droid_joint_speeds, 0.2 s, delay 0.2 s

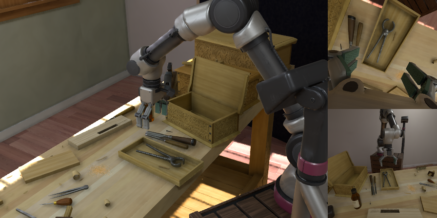R joints -31 30 98 0 49 1, 793 160 175, 4 2 -100, -51 86 0, 112. Camera -336 669 831, 80 -40 -44, -46 -89 -4

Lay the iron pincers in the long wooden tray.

[0.00, -0.01, 0.00, 0.00, 0.00, 0.00, 0.00]
